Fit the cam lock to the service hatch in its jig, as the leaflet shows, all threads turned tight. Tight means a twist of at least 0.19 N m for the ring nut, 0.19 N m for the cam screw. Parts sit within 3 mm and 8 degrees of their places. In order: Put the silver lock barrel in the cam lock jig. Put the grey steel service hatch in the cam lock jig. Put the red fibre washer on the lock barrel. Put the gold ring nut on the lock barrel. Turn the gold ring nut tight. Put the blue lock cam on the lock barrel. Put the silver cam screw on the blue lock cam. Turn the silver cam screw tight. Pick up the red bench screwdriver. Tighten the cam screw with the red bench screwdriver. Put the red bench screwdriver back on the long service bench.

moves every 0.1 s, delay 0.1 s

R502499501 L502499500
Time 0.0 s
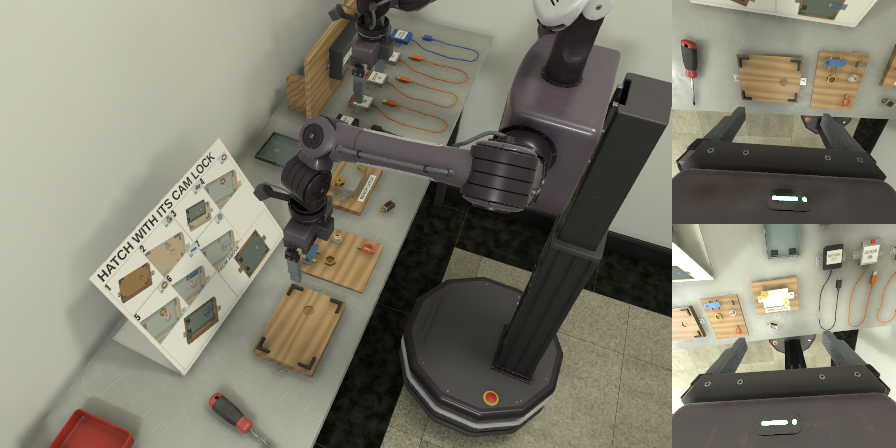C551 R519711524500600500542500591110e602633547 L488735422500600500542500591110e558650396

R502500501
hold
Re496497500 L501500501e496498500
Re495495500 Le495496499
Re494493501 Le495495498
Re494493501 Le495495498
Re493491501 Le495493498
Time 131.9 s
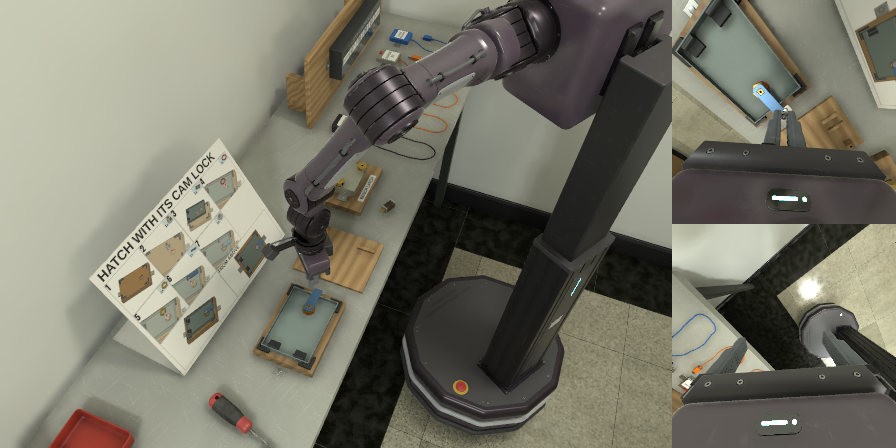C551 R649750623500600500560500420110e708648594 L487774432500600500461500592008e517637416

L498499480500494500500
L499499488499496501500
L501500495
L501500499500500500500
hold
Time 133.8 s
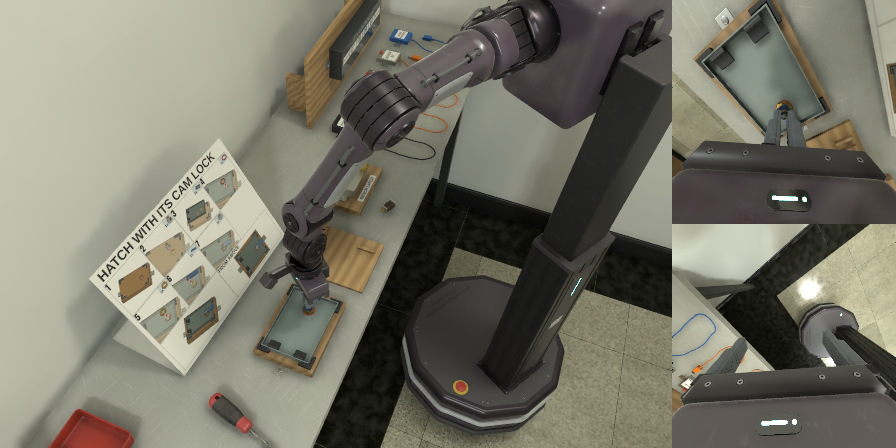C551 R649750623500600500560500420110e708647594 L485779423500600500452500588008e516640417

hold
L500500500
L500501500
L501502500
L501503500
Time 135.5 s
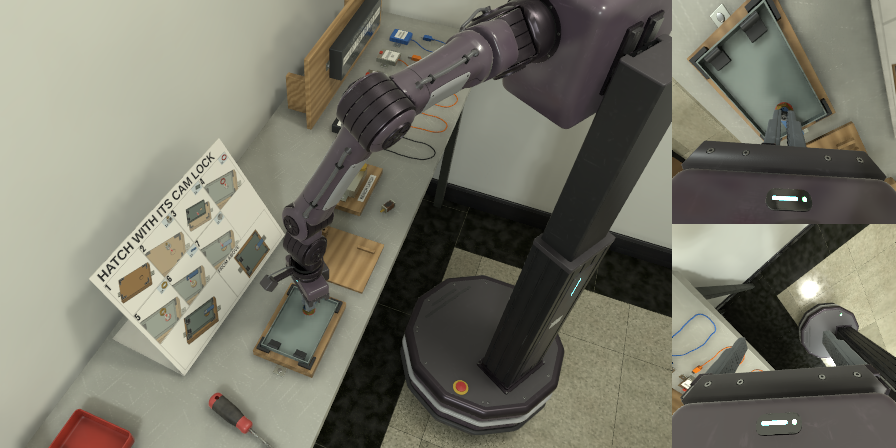C551 R649750623500600500560500420110e708647594 L485781423500600500452500588008e515641418

L501500500500547500500
L501500500500554500500
L501500500500554499500
L501500500500555499500
L501500499500555500500
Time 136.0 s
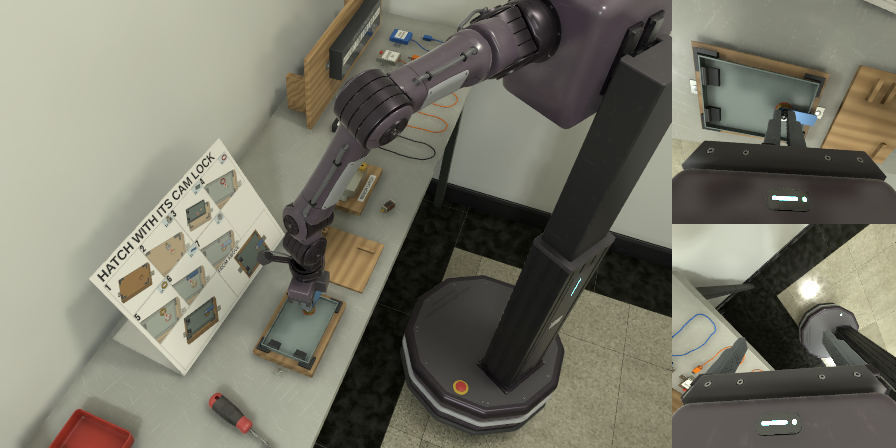C551 R649750623500600500560500420110e708647594 L485781423500600500537500593008e514641419

L501500499500555500500
L501500499500554500500
L501500499500554500500
L501500499500555500500
L501500499500555499500
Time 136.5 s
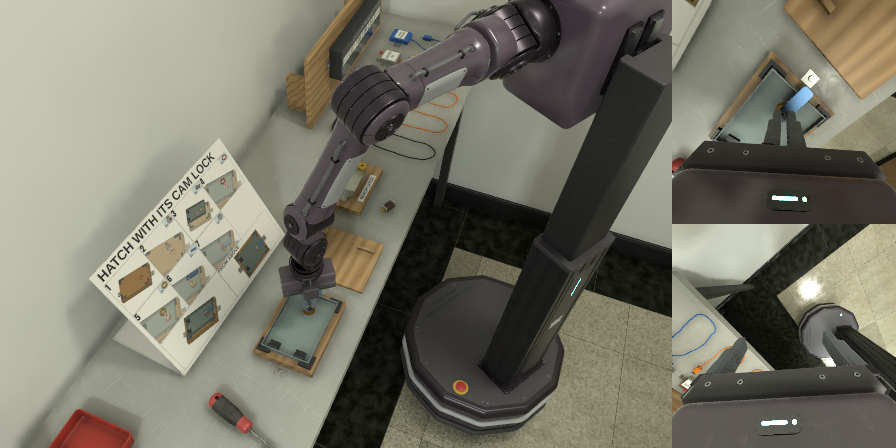C551 R649750623500600500560500420110e708647594 L485781423500600500599500514008e513640421

L501500499500554499500
L500500499500554500500e500500500
L500500499500555500500
L500500499500555500500
L501500499500554500500
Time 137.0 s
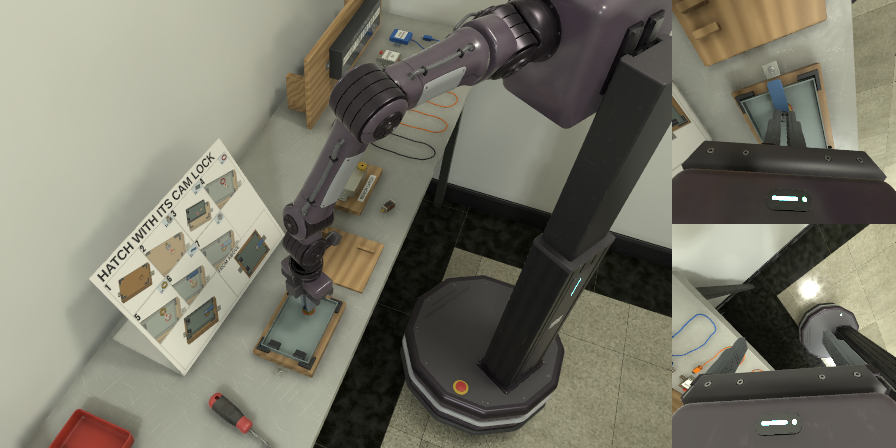C551 R649750623500600500560500420110e708647594 L485781423500600500561500421008e512640421

L501500499500555500500
L501500500500555500500
L501500500500555500500
L501500500500554500500
L501500500500554500500
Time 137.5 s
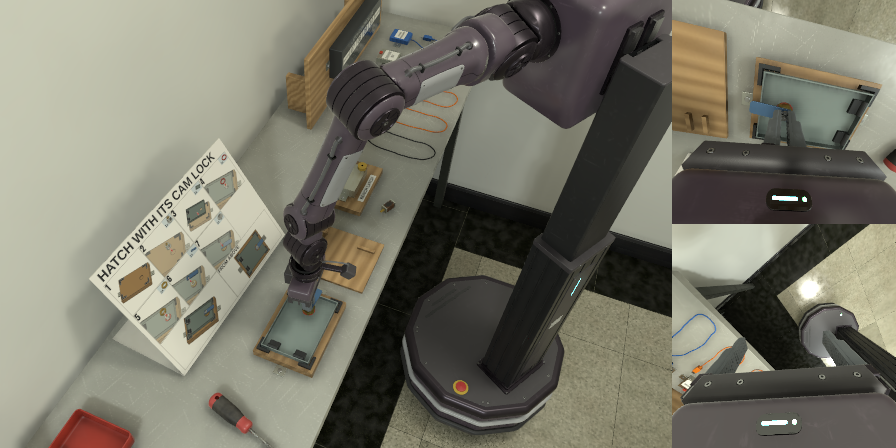C551 R649750623500600500560500420110e708647594 L485781423500600500452500412008e511640423

L501500500500555499500
L501500500500555499500
L501500500500554500500e501503498
L501500500500555500500
L501500500500555499500
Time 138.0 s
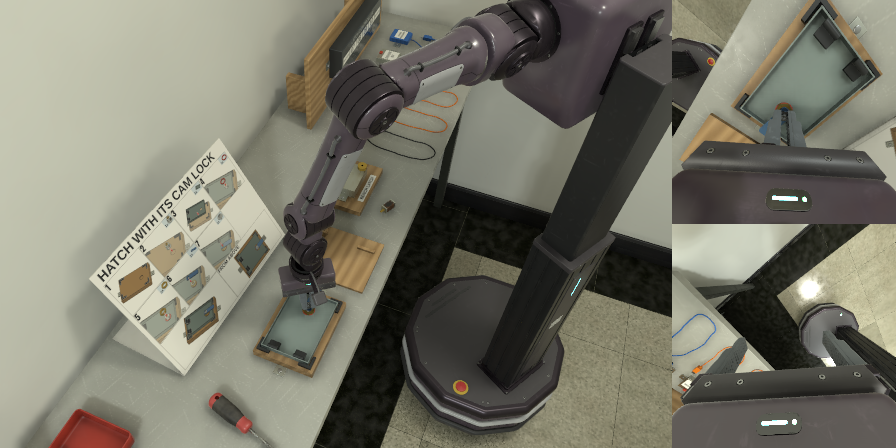C551 R649750623500600500560500420110e708647594 L485781423500600499401500487008e511640423

L501500500500554499500
L501500500500551500500
L501500500500532500500
hold
hold
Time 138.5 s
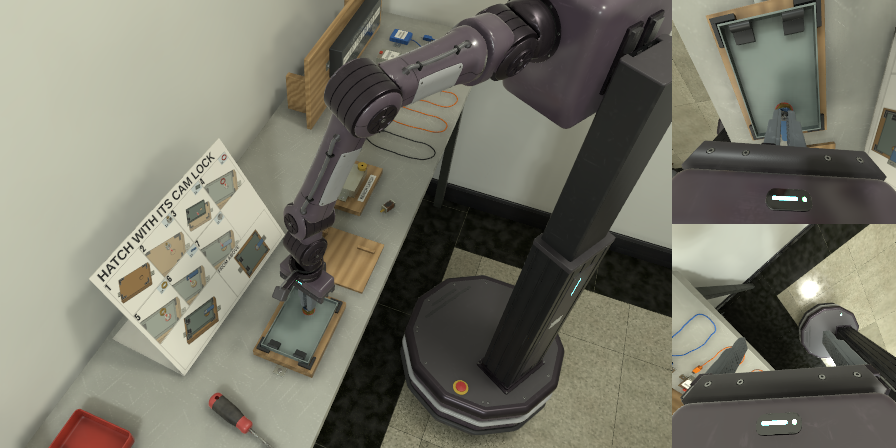C551 R649750623500600500560500420110e708647594 L485781423500600499422500563008e510640424

hold
L501500500500500500510
L501500500500500500505
hold
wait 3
L501499499501487500500
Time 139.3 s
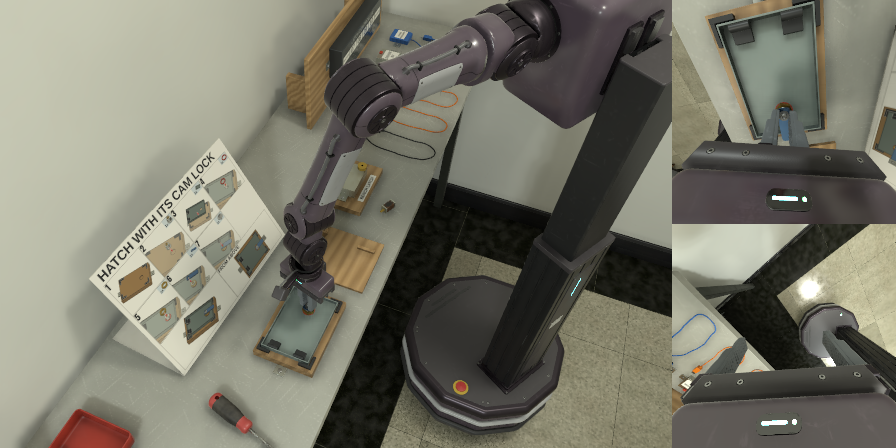C551 R649750623500600500560500420110e708647594 L485781423500600499422500563013e510640424

L501498499501465500500
L500497499500450500500
L501498499500446500500
L501499499500445501500
L501499499499445501500
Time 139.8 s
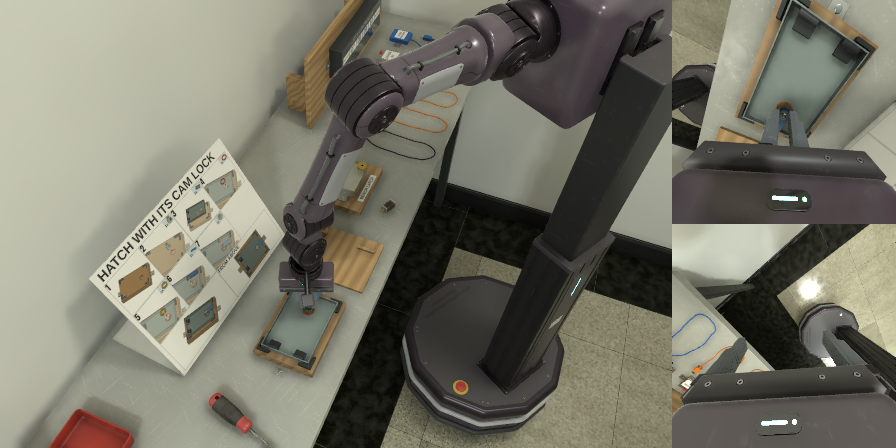C551 R649750623500600500560500420110e708647594 L485781423500600500402500479013e511639423

L501499499500445500500
L501499500500445500500
L501499499500445501500
L501499499500445501500
L501499499500444500500
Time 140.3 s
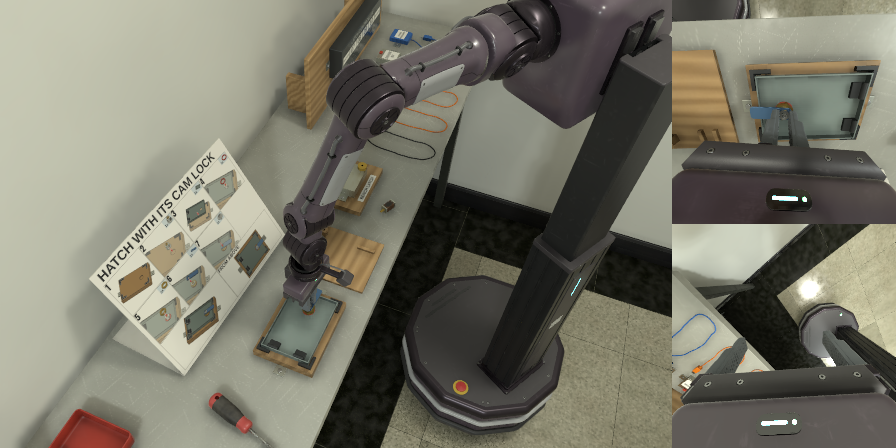C551 R649750623500600500560500420110e708647594 L485781423500600500460500408013e511639423

L501500500500445500500e503502496
L501500500500445501500
L500499500500445501500
L501499499500445500500
L501499499500445500500
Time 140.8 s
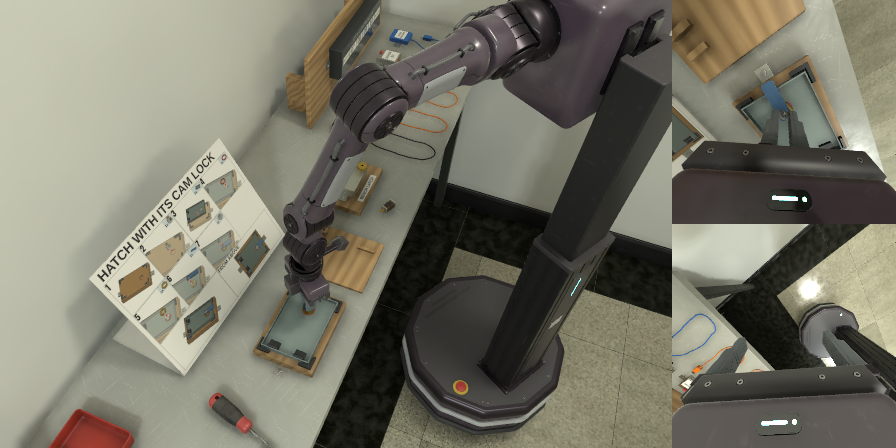C551 R649750623500600500560500420110e708647594 L485781423500600500569500427013e512640421

L501499500500445500500
L501500500500445500500
L501500499500445501500
L501499500500445501500
L502499500500445500500e503503496
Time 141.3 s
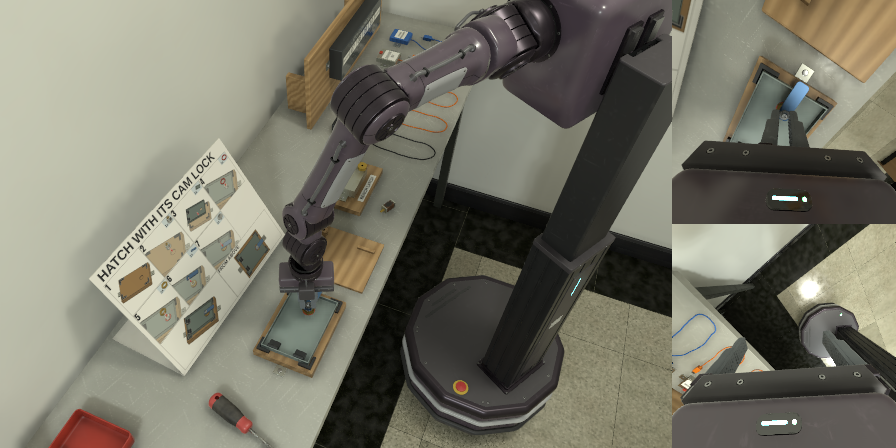C551 R649750623500600500560500420110e708647594 L485781423500600500597500524013e513640420

L501499500500445500500
L501499499500445500500
L501500499500445500500
L501500500500445501500
L501499500500445501500
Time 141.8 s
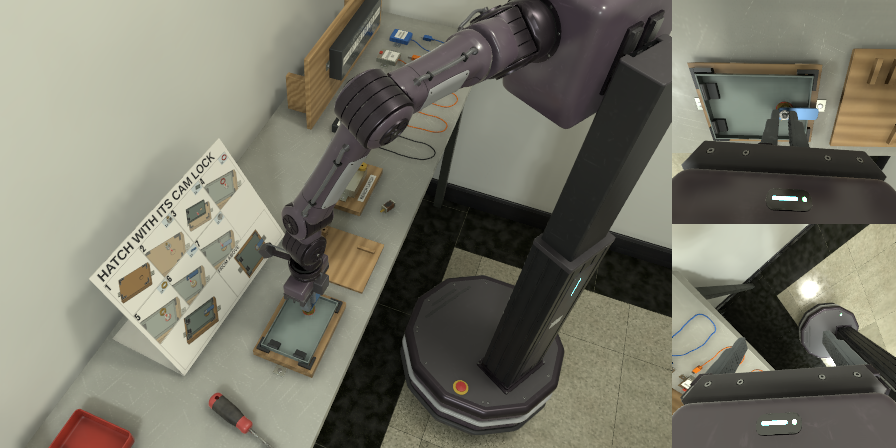C551 R649750623500600500560500420110e708647594 L485781423500600500536500593013e514641419

L501500499500446500500
L501502499500445500500
L501502500500458501500
L501501500500480500500
hold
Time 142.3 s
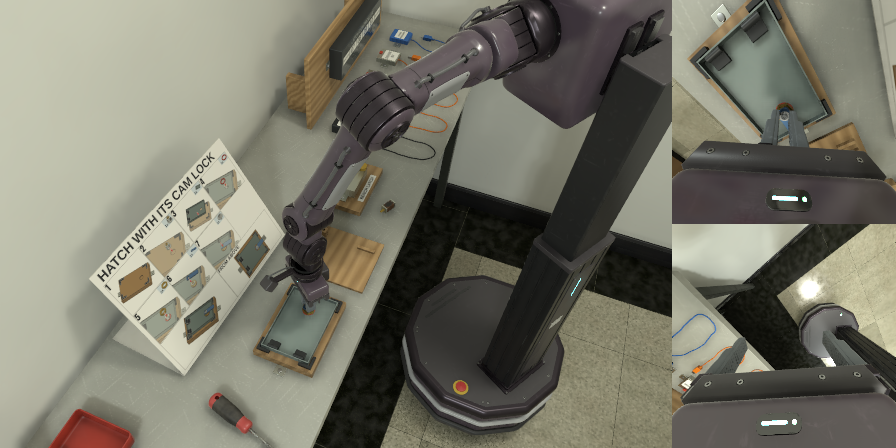C551 R649750623500600500560500420110e708647594 L485781423500600499449501586013e514641419

hold
L501501500500501501487
hold
hold
hold
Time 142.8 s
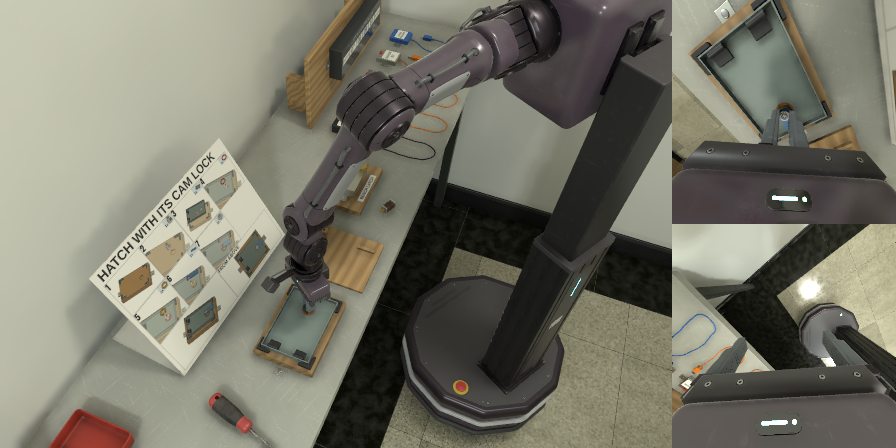C551 R649750623500600500560500420110e708647594 L485781423500600499448500585009e514641419

hold
hold
L501501499500504499500
L501501499500524499500
L501501499500545500500
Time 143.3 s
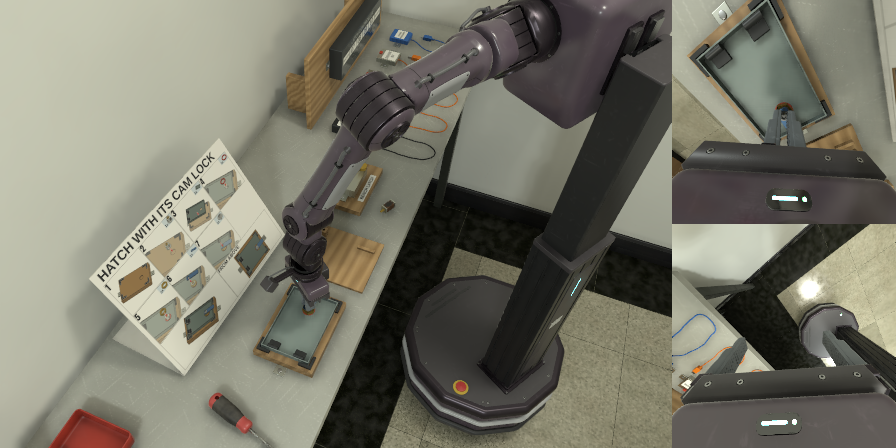C551 R649750623500600500560500420110e708647594 L485781423500600499454501589008e514642419

L501501499500554500500e500500500
L501501499500556499500
L501501499500556499500
L501501499500557500500
L501501499500557500500
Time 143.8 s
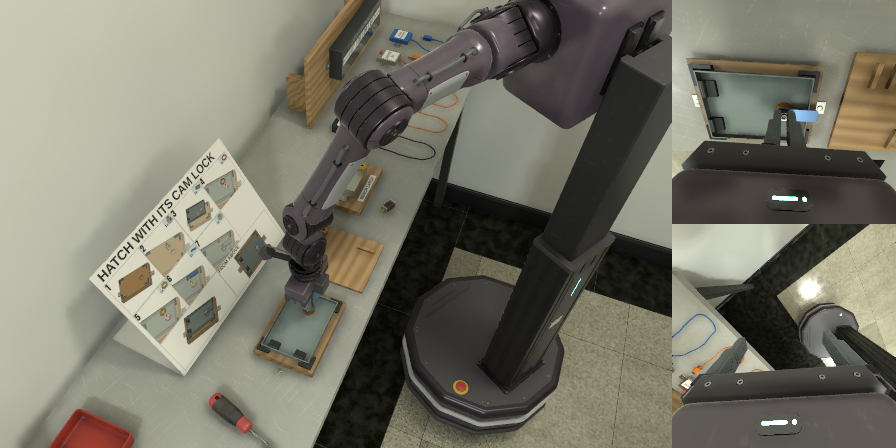C551 R649750623500600500560500420110e708647594 L485781423500600500560500580008e514641420

L501501499500556500500
L501501499500556500500
L501501499500556499500
L501501499500556499500
L501501499500557500500
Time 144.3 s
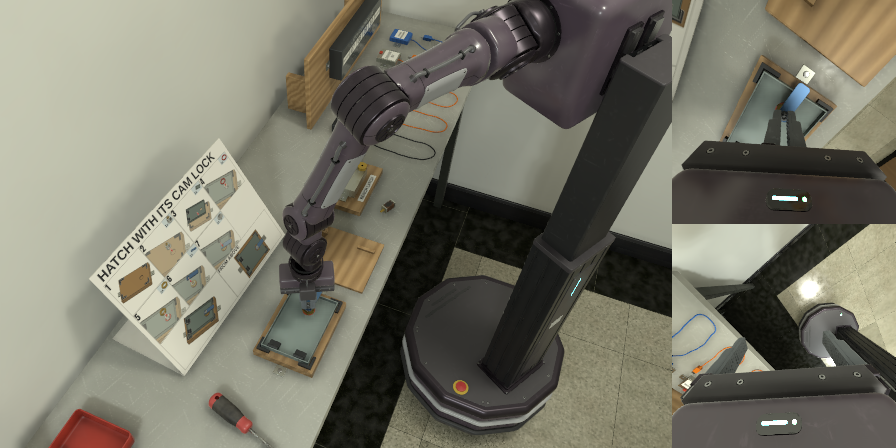C551 R649750623500600500560500420110e708647594 L485781423500600500599500486008e512641421

L501501499500557500500
L501501499500556500500
L501501499500556500500e500503499
L501501499500556500500
L501501499500556500500
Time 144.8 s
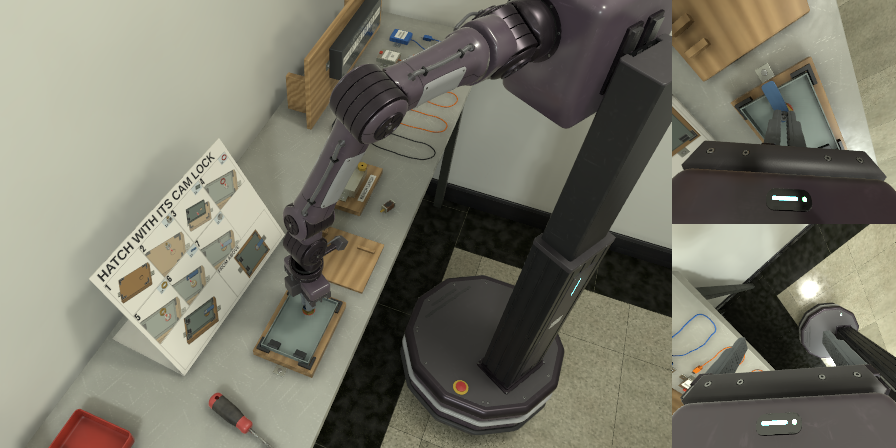C551 R649750624500600500560500420110e708647594 L485781423500600500546500411008e512640421

L501501499500557500500
L501501499500556499500
L501501499500556499500
L501501499500556500500
L501501499500556500500
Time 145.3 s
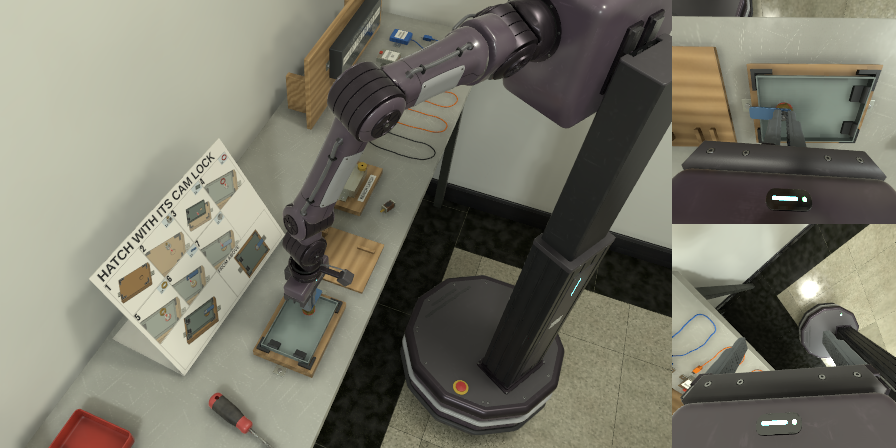C551 R649750624500600500560500420110e708647594 L485781423500600500436500423008e511640422

L501501499500556500500
L501501499500556500500
L501501500500556500500
L501501500500556499500
L501501500500556499500
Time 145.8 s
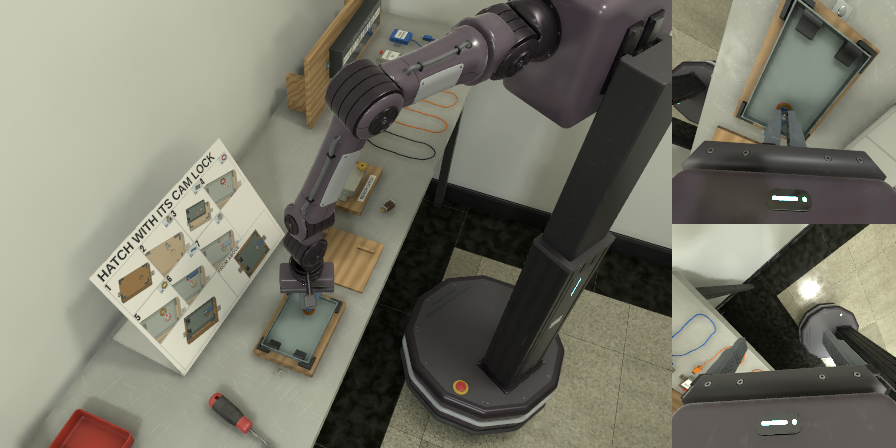C551 R649750623500600500560500420110e708647594 L485781423500600500402500518008e510640424

L501501499500553500500
L501501499500533500500
hold
hold
hold
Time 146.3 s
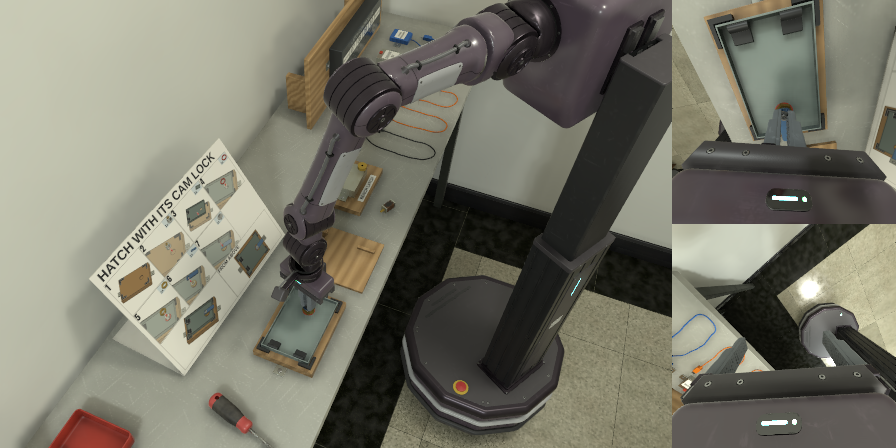C551 R649750623500600500560500420110e708647594 L485781423500600500422500563008e510640424

L501501500500500500510
L501501500500500500505
hold
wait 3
L500500500500488500500
L500498500500465500500
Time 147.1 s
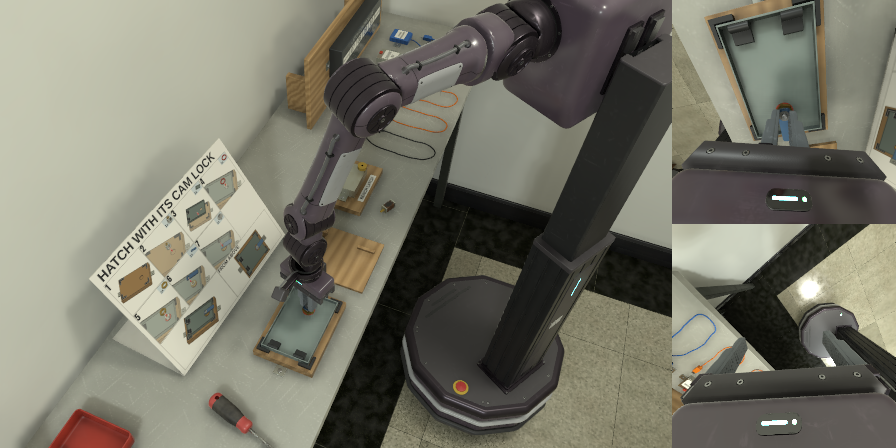C551 R649750623500600500560500420110e708647594 L485781423500600500422500563013e510640424

L501498499500450501500e504500495
L501498499500446501500
L501499500500445501500
L502499498500445500500
L501499500501445500500
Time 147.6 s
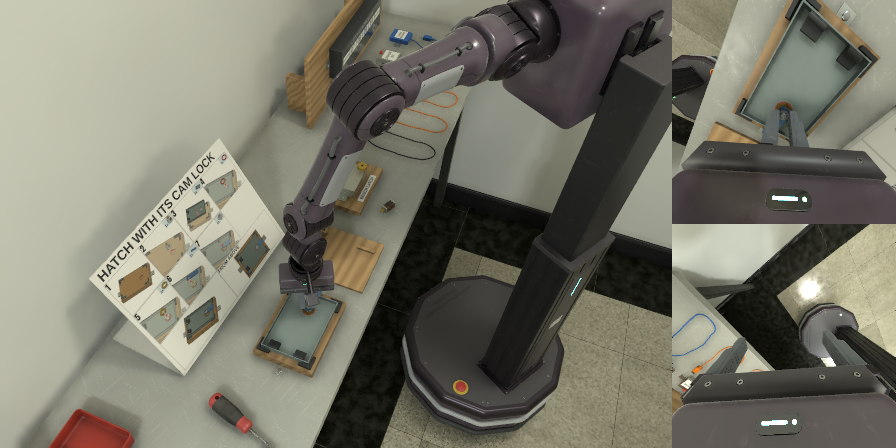C551 R649750623500600500560500420110e708647594 L485781423500600499402500480013e511640423

L500499500500445501500
L501500499499445501500
L501500500500445500500
L501499500501445500500
L501499500500445501500
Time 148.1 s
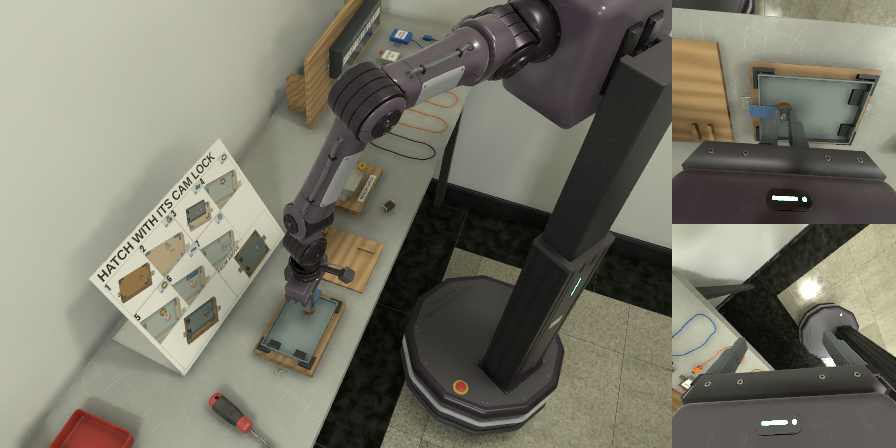C551 R649750623500600500560500420110e708647594 L485781423500600499469500405013e512640422

L501499500500445501500
L501499499500445500500
L501499499500445500500
L501500500500445500500
L501500500500445500500e503502496
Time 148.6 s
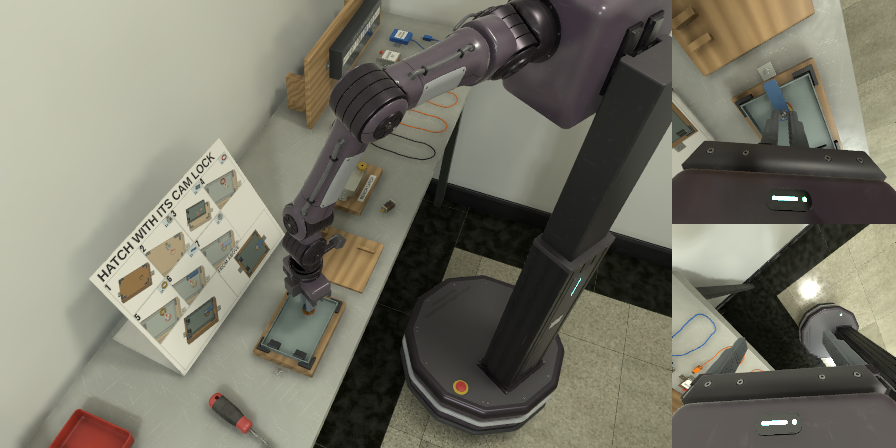C551 R649750623500600500560500420110e708647594 L485781423500600500568500426013e512640421

L502499499500445500500
L501499500500445501500
L502500499499445500500
L501499500500445500500
L501499499500445501500
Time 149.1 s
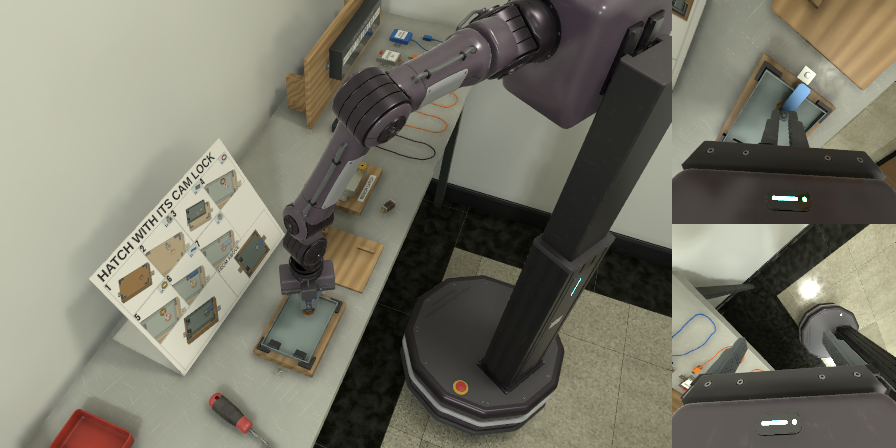C551 R649750623500600500560500420110e708647594 L485781423500600500597500523013e513641420

L501500499500445501500
L501500500500445500500
L501499500500444500500
L500499500500445501500e504503495
L501500499500445501500
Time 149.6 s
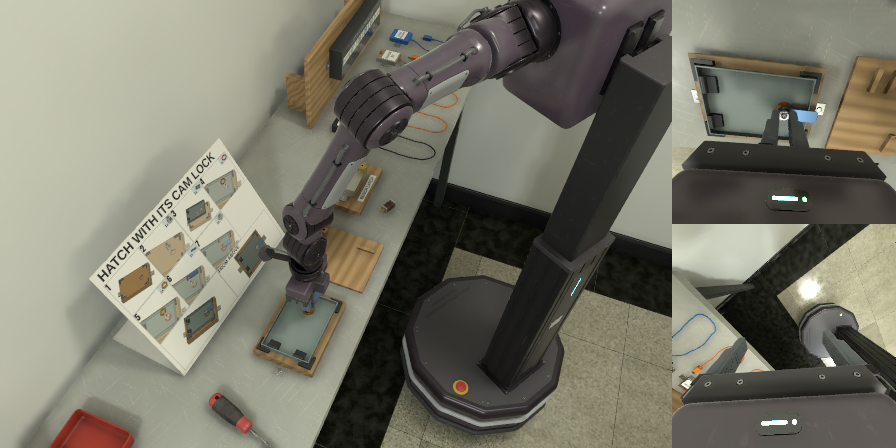C551 R649750623500600500560500420110e708647594 L485781423500600499527500596013e514641419

L501502500501445500500
L502502499500458500500
L501501500500480500500
hold
hold
